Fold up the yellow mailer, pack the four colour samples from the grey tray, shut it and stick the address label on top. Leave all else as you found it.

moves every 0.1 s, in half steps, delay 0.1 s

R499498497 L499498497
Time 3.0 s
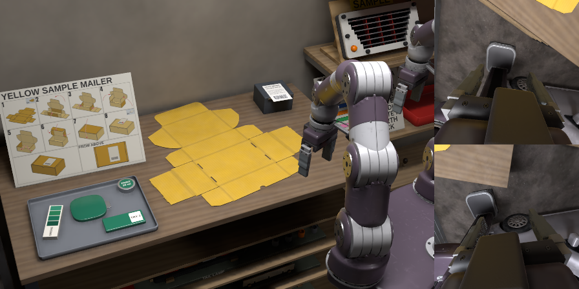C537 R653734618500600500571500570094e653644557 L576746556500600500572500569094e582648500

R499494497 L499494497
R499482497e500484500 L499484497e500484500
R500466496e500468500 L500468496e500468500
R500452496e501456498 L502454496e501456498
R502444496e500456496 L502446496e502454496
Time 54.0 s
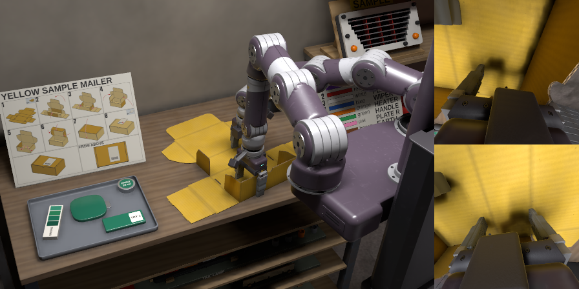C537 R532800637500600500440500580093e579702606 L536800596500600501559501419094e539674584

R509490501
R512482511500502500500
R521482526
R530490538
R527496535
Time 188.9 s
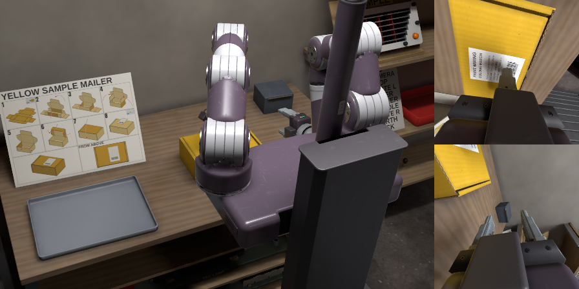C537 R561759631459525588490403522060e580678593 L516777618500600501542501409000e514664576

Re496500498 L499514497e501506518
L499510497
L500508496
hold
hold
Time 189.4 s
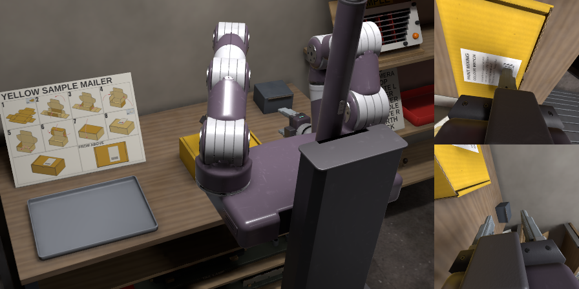C537 R561759631459525588490403522060e580678593 L517780617500600501542501409000e514664578

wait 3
R498498499
hold
hold
R499500497
hold
R499498497
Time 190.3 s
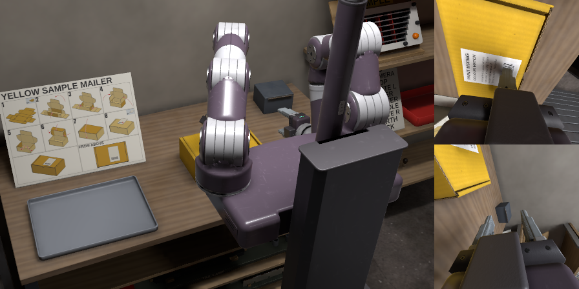C537 R561759631459525588490403522060e579678593 L517780617500600501542501409000e514665578

L500496496
L498480495
L495452496
L488428492
L465428480
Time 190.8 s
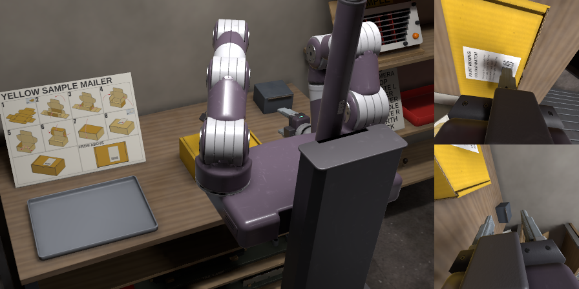C537 R561759631459525588490403523060e579678593 L516775617500600500542500409000e514661577

L440438468498500499518
L420448459
L410454456500500500524
L409458454
L415460454497500501517
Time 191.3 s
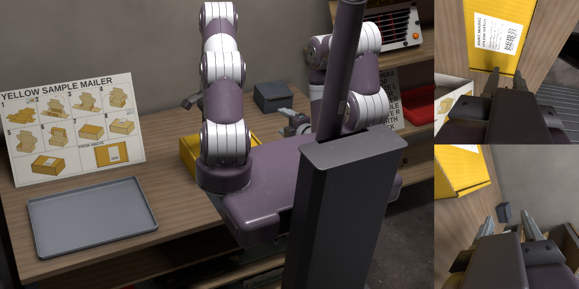C537 R561759631459525588490403522060e579678593 L501760610500600501542501409036e504646568

L432466462
L453476474499500502506
L475488486
hold
hold
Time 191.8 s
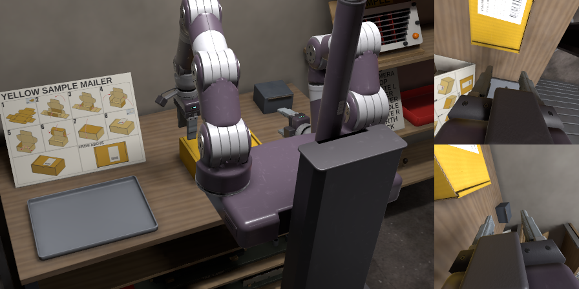C537 R561759631459525588490403522060e579678593 L485753602500600501542500409059e496639561

hold
hold
hold
hold
hold
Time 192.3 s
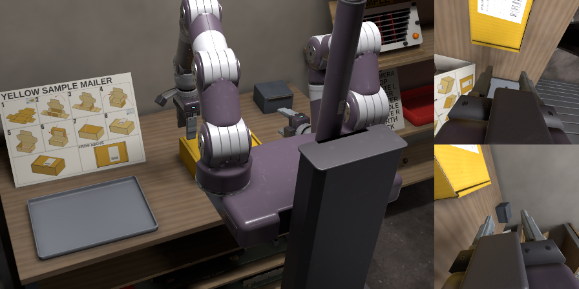C537 R561759631459525588490403522060e579678593 L485753602500600500542500409059e496640561

hold
hold
hold
hold
hold
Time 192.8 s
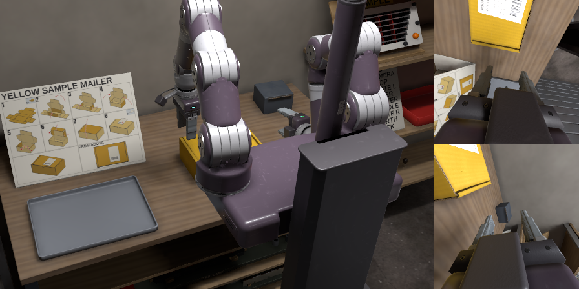C537 R561759631459525588490403522060e579678593 L485753602500600500542500409059e496640561

done
